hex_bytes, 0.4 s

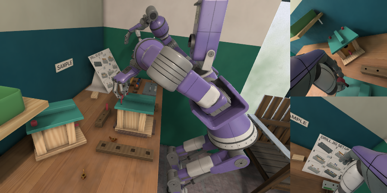R -66 151 1082, 0 100 0, -92 0 38, 96, tips 15 -12 123, 21 106 124, 4 106 125, -13 107 122. L -74 316 621, 1 100 1, 79 -1 61, 10, tips 15 -34 124, 23 -59 125, 6 -58 125, -10 -42 56. Base. Camera 516, 5 45 89, 99 -11 0

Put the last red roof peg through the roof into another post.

8008008008008008000008008008008008008008008008008008008007FE7FF8C37EF7FD801FFF800800800800800800800800800800800800800800800
